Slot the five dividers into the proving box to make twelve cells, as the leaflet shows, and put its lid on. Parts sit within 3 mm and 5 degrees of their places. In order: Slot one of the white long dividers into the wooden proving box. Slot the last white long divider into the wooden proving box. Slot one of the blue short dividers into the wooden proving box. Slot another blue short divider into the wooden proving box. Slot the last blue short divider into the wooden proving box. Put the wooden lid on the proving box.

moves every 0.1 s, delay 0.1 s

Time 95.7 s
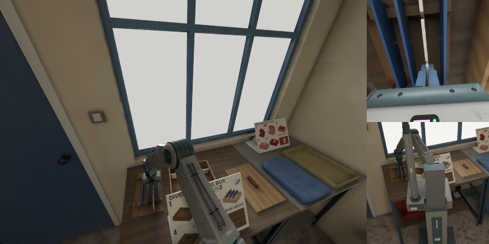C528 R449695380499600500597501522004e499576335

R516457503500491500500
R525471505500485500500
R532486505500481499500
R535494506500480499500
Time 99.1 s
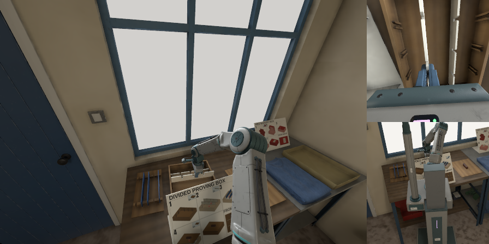C528 R522685394499600500481499598004e558569338

R500509500
R500511500
R500513500
R500516500
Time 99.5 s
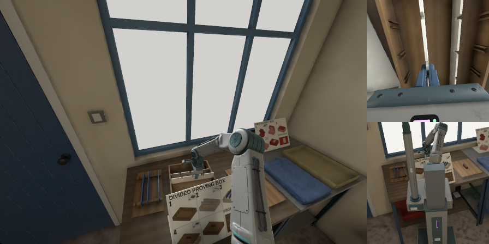C528 R522689394499600500481500598004e558571340

R500518500
R500521500
R500520500
R500516500501500500500
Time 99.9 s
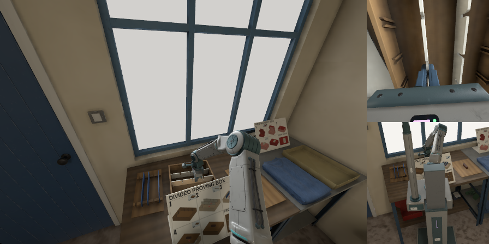C528 R522697394499600500481500598004e557576343

R501511500
R500506500
hold
hold
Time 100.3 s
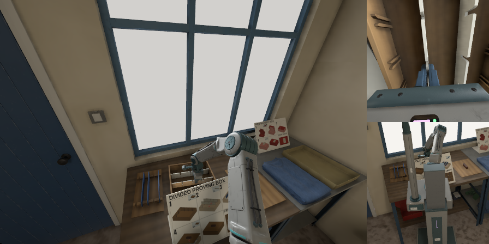C528 R522700395499600501481499598004e556577344

R500501500500500500523
R500500500
R500499500
R500495499
R500484499
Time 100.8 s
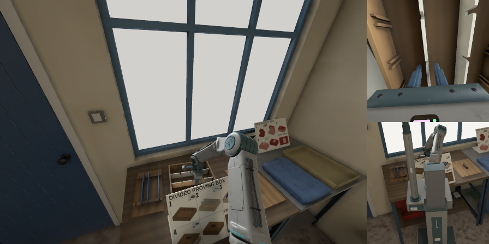C528 R522700394499600501481499598027e556577344

R498474500500501500500
R489470500500507500500
R480475498499514500500
R472483497499518500500
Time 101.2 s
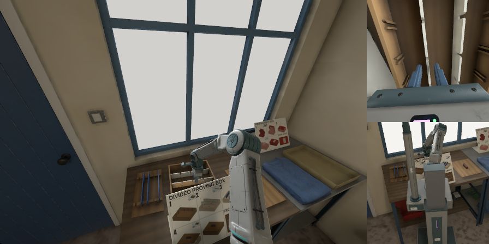C528 R519690394499600501487499599027e554570340

R471490497500519500500
R471496497500519500500e479497501
R472498498500519500500
R471499498500519500500
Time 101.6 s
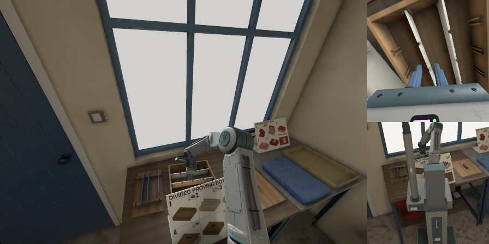C528 R508687393500600501513499599027e545568340

R471499498500519500500
R471500497500519500500
R472500497500520500500
R472500497500520500500
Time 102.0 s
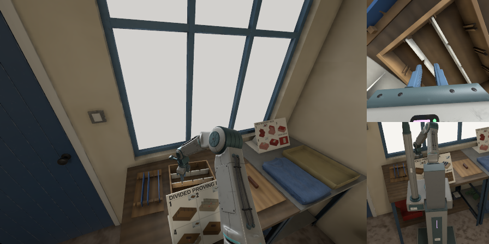C528 R496687391500600501539499592027e535568340

R471499497500519500500
R471500497500519500500
R471500498500519501500
R471500497500519501500
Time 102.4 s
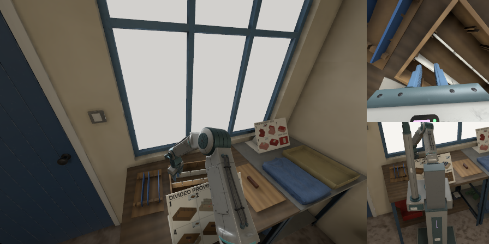C528 R486686390500600501560499580027e527568340

R472500497500519500500
R472500497500519500500
R471500497500519500500
R471500498500519500500
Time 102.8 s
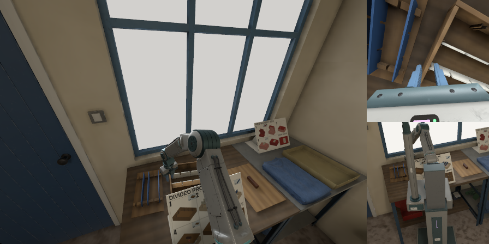C528 R473686389500600500581500558027e516570339

R471501497500519500500
R471502497500519501500
R473503497501518501500
R478505498501514500500
